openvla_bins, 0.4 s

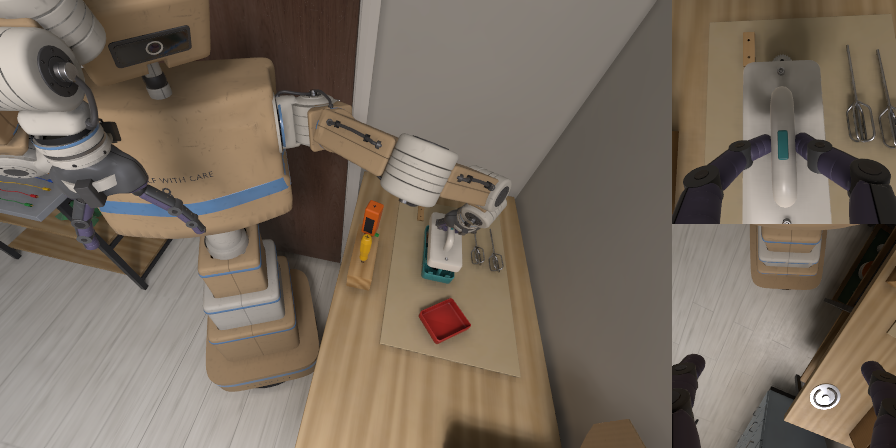R -279 14 447, -3 62 78, 98 -15 15, 126, tips 0 -74 146, 0 74 147. L 328 15 867, 8 21 97, 97 20 -13, 14, tips 0 15 146, 0 -15 146. Base. Camera 838, 3 -62 -78

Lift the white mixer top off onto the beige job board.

128 128 128 128 128 128 255 128 128 128 128 128 128 76 116 134 128 128 128 1 128 128 128 128 128 128 128 128 128
